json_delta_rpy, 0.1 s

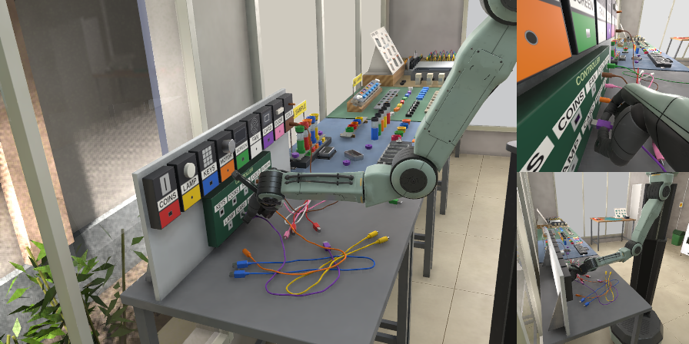R 501 -493 897, 41 -43 -81, -73 -68 0, 2, tips 20 41 128, 24 69 133, 8 54 76, -14 52 67. Base. Camera 831 767 1550, -26 -89 -36, -95 31 -8

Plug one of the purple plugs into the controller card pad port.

{"arm": {"position": {"x": 1.8, "y": -1.5, "z": -0.2}, "grip": 0.00}}
